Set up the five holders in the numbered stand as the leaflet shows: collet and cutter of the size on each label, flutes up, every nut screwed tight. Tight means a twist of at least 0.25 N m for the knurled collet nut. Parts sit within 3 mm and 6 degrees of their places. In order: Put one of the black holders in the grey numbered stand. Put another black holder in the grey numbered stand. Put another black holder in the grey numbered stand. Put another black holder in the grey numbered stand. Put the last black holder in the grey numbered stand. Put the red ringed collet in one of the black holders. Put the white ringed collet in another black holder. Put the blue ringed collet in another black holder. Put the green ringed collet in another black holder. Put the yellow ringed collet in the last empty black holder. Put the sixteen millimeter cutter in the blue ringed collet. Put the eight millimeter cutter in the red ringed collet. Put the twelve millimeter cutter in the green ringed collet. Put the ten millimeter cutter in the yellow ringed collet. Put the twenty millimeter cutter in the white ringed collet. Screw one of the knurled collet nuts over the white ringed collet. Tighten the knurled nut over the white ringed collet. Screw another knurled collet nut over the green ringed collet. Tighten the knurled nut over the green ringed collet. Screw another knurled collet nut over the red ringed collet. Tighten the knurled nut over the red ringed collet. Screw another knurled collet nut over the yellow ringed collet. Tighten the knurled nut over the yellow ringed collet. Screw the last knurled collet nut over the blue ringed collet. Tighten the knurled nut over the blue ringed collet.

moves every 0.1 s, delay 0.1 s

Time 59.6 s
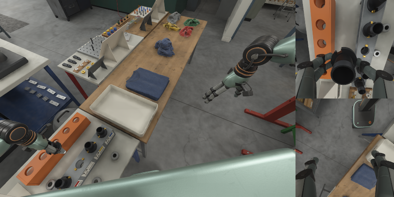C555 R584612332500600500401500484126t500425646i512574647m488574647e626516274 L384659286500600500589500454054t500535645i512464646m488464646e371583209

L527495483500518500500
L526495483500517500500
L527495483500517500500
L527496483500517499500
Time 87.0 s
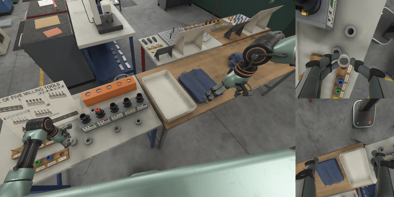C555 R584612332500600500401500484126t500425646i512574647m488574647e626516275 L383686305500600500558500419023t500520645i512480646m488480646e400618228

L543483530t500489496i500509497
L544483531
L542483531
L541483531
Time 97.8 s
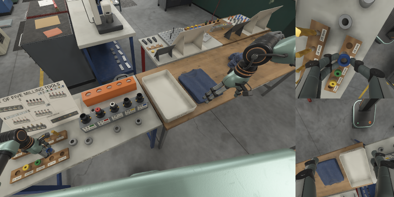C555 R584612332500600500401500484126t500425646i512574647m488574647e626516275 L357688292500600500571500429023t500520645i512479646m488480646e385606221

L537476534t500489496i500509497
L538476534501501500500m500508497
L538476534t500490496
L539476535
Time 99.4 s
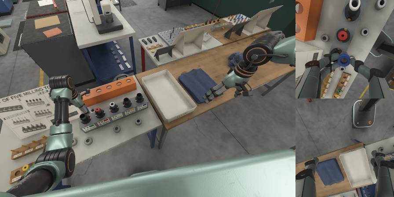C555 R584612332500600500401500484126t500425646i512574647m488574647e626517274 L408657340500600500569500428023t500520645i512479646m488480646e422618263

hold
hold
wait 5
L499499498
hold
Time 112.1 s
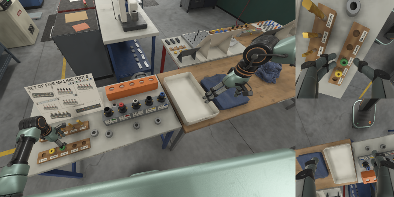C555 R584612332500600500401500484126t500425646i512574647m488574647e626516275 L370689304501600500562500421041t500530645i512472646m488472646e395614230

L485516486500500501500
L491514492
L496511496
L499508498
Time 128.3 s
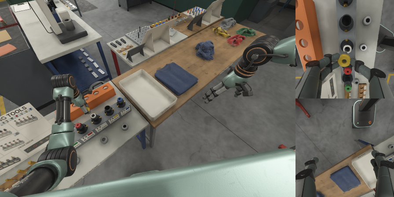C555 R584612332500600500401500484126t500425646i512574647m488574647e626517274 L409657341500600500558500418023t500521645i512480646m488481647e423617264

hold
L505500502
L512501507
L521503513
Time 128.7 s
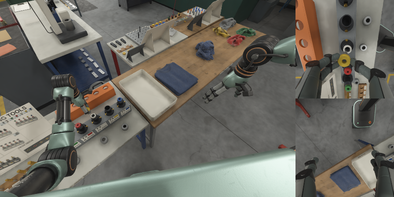C555 R584612332500600500401500484126t500425646i512574647m488574647e626517274 L410657341500600500558500418023t500521645i512480646m488481647e424617265

L527505517
L530505520
L529505520
L526504518
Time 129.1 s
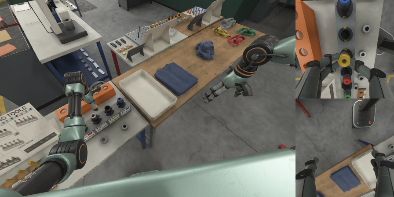C555 R584612332500600500401500484126t500425646i512574647m488574647e626516274 L420659348500600500558500418023t500521645i512480646m488481647e432615271

L523505514
L516507510
L510509506
L505508502
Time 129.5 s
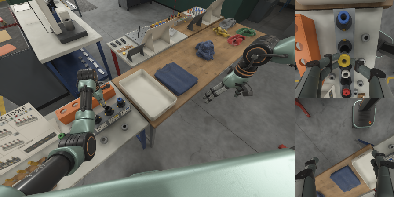C555 R584612331500600500401500484126t500425646i512574647m488574647e626517274 L430662355500600500558500418023t500521645i512480646m488481647e439612276

L501506500
hold
L499500498
hold
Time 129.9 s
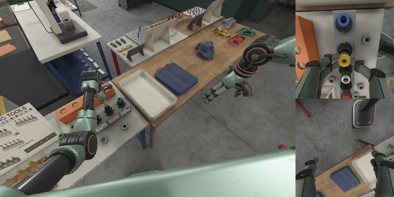C555 R584612331500600500401500484126t500425646i512574647m488574647e626517274 L431665356500600500558500418023t500521645i512480646m488481647e440611276

hold
hold
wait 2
L500504498
L500510498
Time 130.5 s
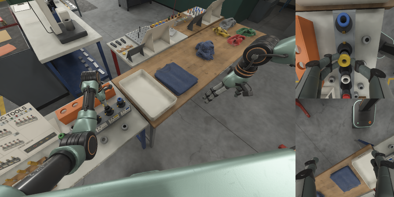C555 R584612331500600500401500484126t500425646i512574647m488574647e626517274 L431666356500600500558500418023t500521645i512480646m488481647e440612276

L500514498
L499515498
L499513498
L499510498
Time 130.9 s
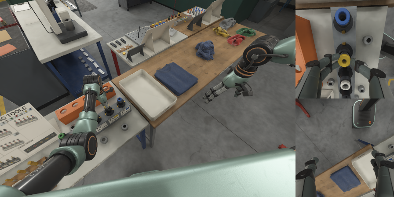C555 R584612331500600500401500484126t500425646i512574647m488574647e626517274 L432672356500600500558500418023t500521645i512480646m488481647e440612276

L499506499
L499504499t500491497i500507498m500508497
Lt500497499i500502500m500503499
Lt500501500i500499501m500499500
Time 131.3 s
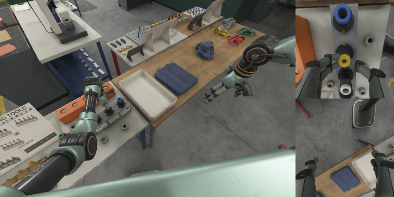C555 R584612332500600500401500484126t500425646i512574647m488574647e626517274 L431675356500600500558500418023t500522645i512481645m488481647e440612276

Lt500502500i500497501m500497500
Lt500502499i500496500m500496500
Lt500503499i500494500m500495500
Lt500505500i500493500m500493500
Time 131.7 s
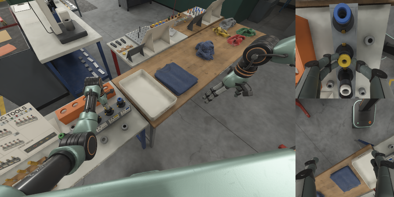C555 R584612332500600500401500484126t500425646i512574647m488574647e626516274 L431675356500600500558500418031t500525645i512477646m488477647e440612276

hold
Lt500503501
hold
hold
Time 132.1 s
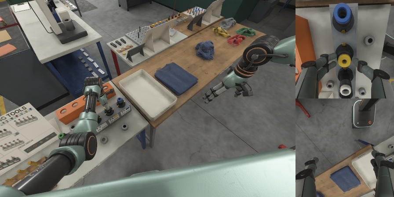C555 R584612332500600500401500484126t500425646i512574647m488574647e626517274 L431675356500600500558500418040t500529645i512472646m488472647e440612276

hold
hold
hold
hold
L500490498
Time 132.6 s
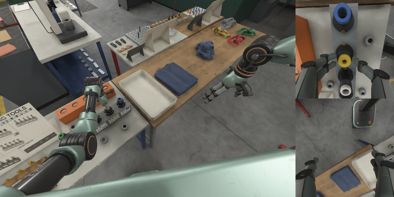C555 R584612331500600500401500484126t500425646i512574647m488574647e626517274 L431675356500600500558500418041t500529645i512472646m488471647e440612276

L499482498t500496500i500503501m500504500
L495475494500499500500t500495500i500504500m500505500
L488475489500498500500t500495500i500505500m500505500
L479482482500497500500t500495500i500505500m500505500
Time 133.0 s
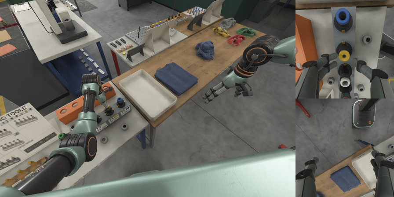C555 R584612331500600500401500484126t500425646i512574647m488574647e626517274 L429666354500600501559500419033t500525645i512475646m488475647e439613274

L472494476499497500500i500505500m500505500
L464500469499496500500t500493498i500505499m500506499
L459502465500495500500t500499500i500502500m500502500
L456503462500495500500
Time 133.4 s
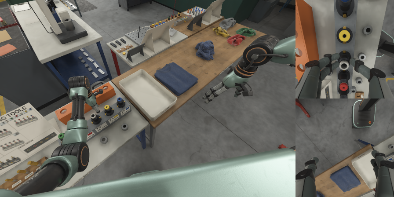C555 R584612331500600500401500484126t500425646i512574647m488574647e626517274 L418665344500600500563500422022t500520645i512480646m488481646e433617268

L456502461500496500500
L456502462500496500500
L456502462500495500500
L456503462499495500500
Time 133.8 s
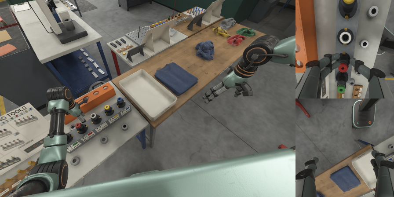C555 R584612332500600500401500484126t500425646i512574647m488574647e626517274 L400666329500600501567501426024t500521645i512480647m488480647e418621253

L457503463499495500500
L456503462500495500500
L456502462500495500500
L457502462500496499500
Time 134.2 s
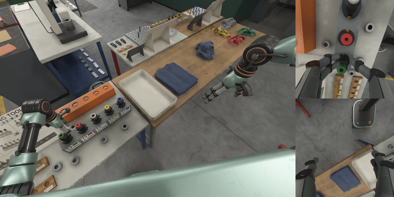C555 R584612332500600500401500484126t500425646i512574647m488574647e626516275 L380668312499600500573500432024t500521645i512480647m488480647e395614233

L456502462500496499500
L456502462500495500500
L457502462500495500500
L458502462500495500500
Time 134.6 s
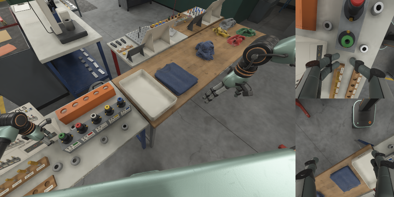C555 R584612332500600500401500484126t500425646i512574647m488574647e626516275 L364669298500600500577500436024t500521645i512480647m488480647e382604223

L458502463500495500500
L457502462500495500500
L457502462500496500500
L457502462500496500500
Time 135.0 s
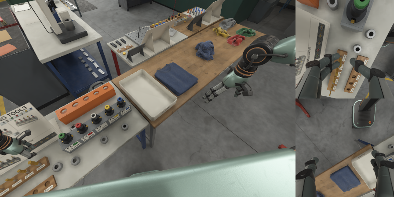C555 R584612332500600500401500484126t500425646i512574647m488574647e626516275 L346670283500600500581500442024t500521645i512480647m488480647e371586213

L459502464500496500500
L462507466500496500500
L467513471500496501500
L476520478500496501500
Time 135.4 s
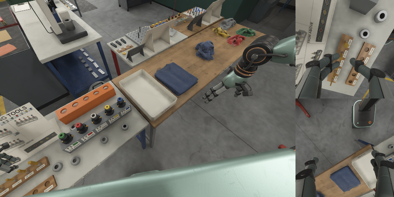C555 R584612332500600500401500484126t500425646i512574647m488574647e626516275 L328674267500600500585500447024t500521645i512480647m488480647e367575211

L484524484500497501500
L492525491500498500500
L496522495500498500500
L499515498
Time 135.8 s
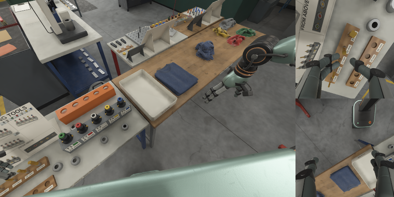C555 R584612332500600500401500484126t500425646i512574647m488574647e626516275 L323683263501600500587499450024t500521645i512480647m488480647e371585212

L500510498
L501504499
hold
hold
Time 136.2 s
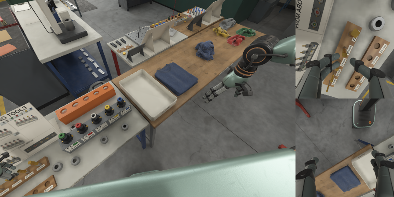C555 R584612332500600500401500484126t500425646i512574647m488574647e626516275 L323687263500600500587500451024t500521645i512480647m488480647e373590214

hold
hold
hold
L501498500
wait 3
L501499499
hold
hold
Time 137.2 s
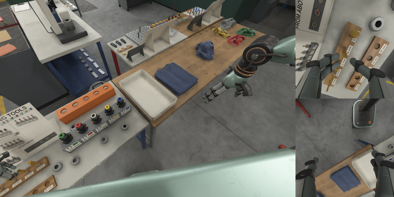C555 R584612332500600500401500484126t500425646i512574647m488574647e626516275 L323687263500600500587500451024t500521645i512480647m488480647e373590214

L501506499
L502513499
L502520499
L501523499
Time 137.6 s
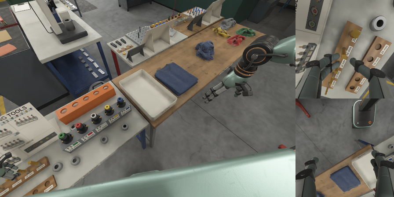C555 R584612332500600500401500484126t500425646i512574647m488574647e626516275 L323692263500600500587500451024t500521645i512480647m488480647e376594217

L500521499
L501517499t500496500i500504500m500504500
L501512499t500495500i500505500m500505500
L501508499t500495500i500505500m500505500
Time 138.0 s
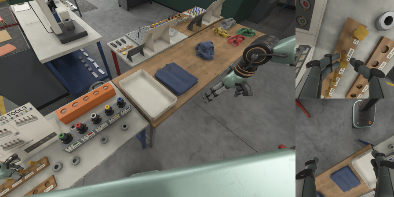C555 R584612332500600500401500484126t500425646i512574647m488574647e626516275 L324699263500600500587500451020t500519645i512482647m488482647e378599222

Lt500495500i500505500m500505500
Lt500495500i500505500m500505500
Lt500495500i500501500m500505500
Lt500501500m500505500
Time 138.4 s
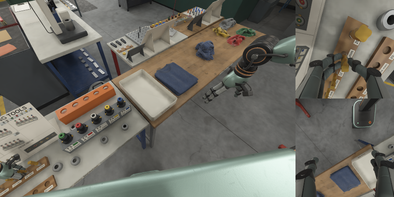C555 R584612332500600500401500484126t500425646i512574647m488574647e626516275 L324701263500600500587500451010t500514646i512485647m488488647e379600225

Lt500501500m500505500
Lm500506500
Lt500496499i500503499m500502499
Lt500492497i500506498m500503498
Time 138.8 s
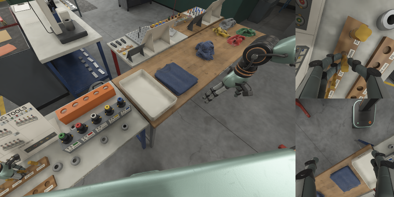C555 R584612332500600500401500484126t500425646i512574647m488574647e626516275 L324701263500600500587500451008t500514646i512485647m488494647e379600224

hold
Lt500494498i500507498
L500498499i500508497m500501499
L500491499
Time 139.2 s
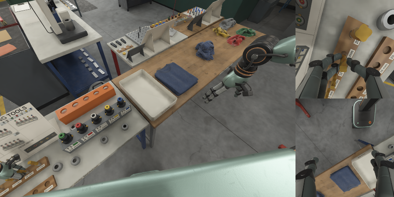C555 R584612332500600500401500484126t500425646i512574647m488574647e626516275 L324701263500600500587500451004t500511645i512485647m488496645e379600224

L500481499
L500467499t500494498i500509497m500501500
L501456500501500500500
L504449506t500492497i500510497m500502500
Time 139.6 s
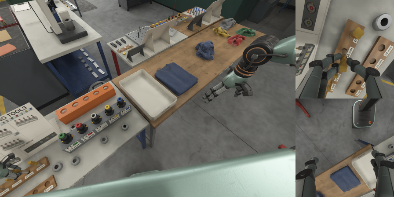C555 R584612332500600500401500484126t500425646i512574647m488574647e626516275 L323691263499600500587500451003t500511645i512485647m488497644e377596218

L509449514t500491496i500511496m500503499
L515455528i500513495m500503498
L520466539t500490495i500514494m500503498
L523478546
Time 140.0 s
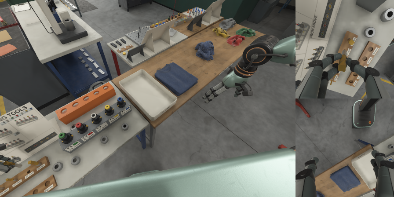C555 R584612332500600500401500484126t500425646i512574647m488574647e626516276 L328673272499600500587501451001t500510645i512485647m488499643e368579212

L525486548i500515494m500503499
L527490549
L528490548
L532491546500501500500
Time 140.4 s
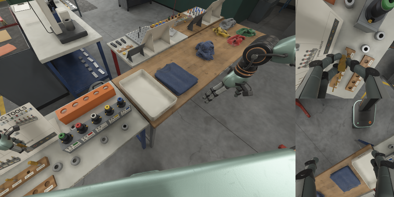C555 R584612332500600500401500484126t500425646i512574647m488574647e626516275 L339667294500600500587500451000t500510645i512485647m488500643e374593223

L536491544
L540491540
L543490537
L545490533
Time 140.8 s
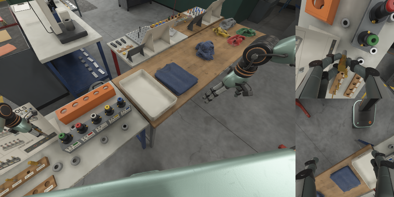C555 R584612332500600500401500484126t500425646i512574647m488574647e626516275 L353664309500600500587500450000t500510645i512485647m488500643e381601233

L548490530
L549491527
L548491526
L549491526
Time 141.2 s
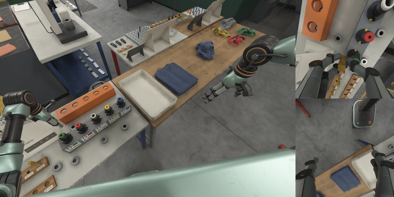C555 R584612332500600500401500484126t500425646i512574647m488574647e626516274 L372661322500600500587500450000t500510645i512485647m488500643e392610244

L550491526
L550491527
L549490527
L550490526500501500500
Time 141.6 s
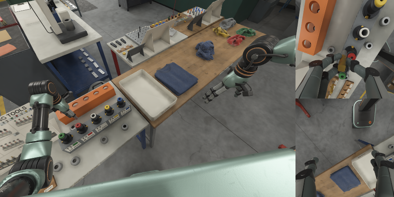C555 R584612332500600500401500484126t500425646i512574647m488574647e626516274 L392657334500600500587500450000t500510645i512485647m488500643e407616256

L550491526
L550491526
L547491526
L544491524
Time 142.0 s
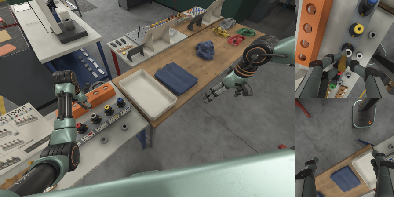C555 R584612332500600500401500484126t500425646i512574647m488574647e626516274 L413654345500600500586500450000t500510645i512485647m488500643e425616268

L541492522
L536493519
L531494516t500491497i500516494
L523499511501500500500
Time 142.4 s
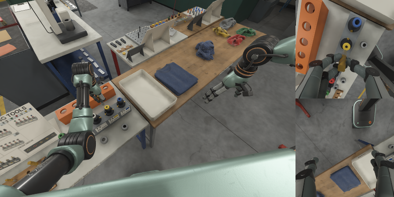C555 R584612331500600500401500484126t500425646i512574647m488574647e626517274 L431651355499600500586500450000t500510645i512485647m488500643e440610278

L517503508
L509506504
L503506501
L500504499
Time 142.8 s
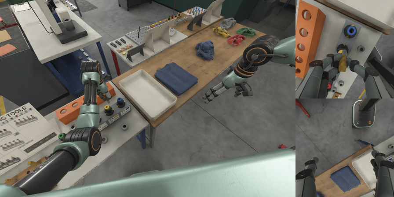C555 R584612331500600500401500484126t500425646i512574647m488574647e626517274 L436653358499600500586501450000t500510645i512485647m488500643e444609279

hold
hold
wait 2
L498499498
hold
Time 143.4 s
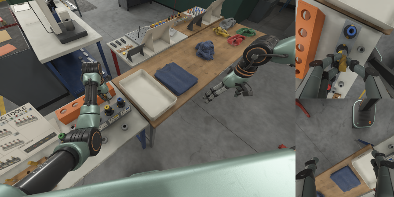C555 R584612331500600500401500484126t500425646i512574647m488574647e626517274 L436654358500600501586501450000t500510645i512485647m488500643e444609279

hold
hold
B502496500
B509486500
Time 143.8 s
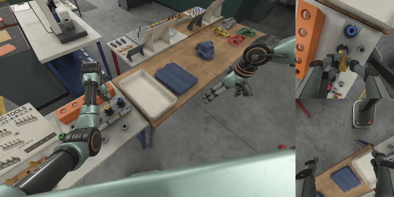C555 R584612331500600500401500484126t500425646i512574647m488574647e626517274 L436654358500600501586501450000t500510645i512485647m488500643e444609279

B518473501
B523465501
B522465501
B516474500
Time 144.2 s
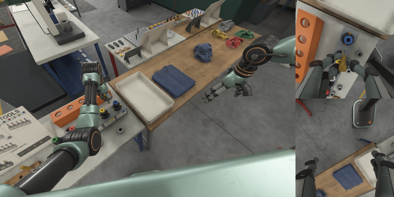C555 R584611332500600500401500484126t500425646i512574647m488574647e625516274 L436654359500600501586500450000t500510645i512485647m488500643e443609279

hold
hold
hold
hold
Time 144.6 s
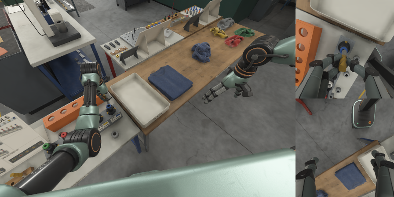C555 R582612330499600500401499484126t500425646i512574647m488574647e624516272 L434654356499600500586501450000t500510645i512485647m488500643e441610277

hold
hold
hold
hold
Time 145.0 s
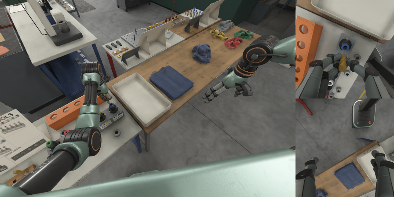C555 R584612332500600500401500484126t500425646i512574647m488574647e626516275 L436654358500600501586501450000t500510645i512485647m488500643e444609279

hold
hold
R497497495 L496504495503500501500
L499510497506500502500
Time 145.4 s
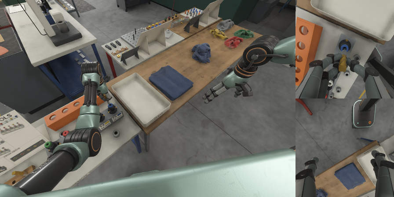C555 R584612331500600500401500484126t500425646i512574647m488574647e626517275 L436654358499600502586502450000t500510645i512485647m488500643e444610279

L501511499505500502500
L501506500
L501503499501500501500
hold
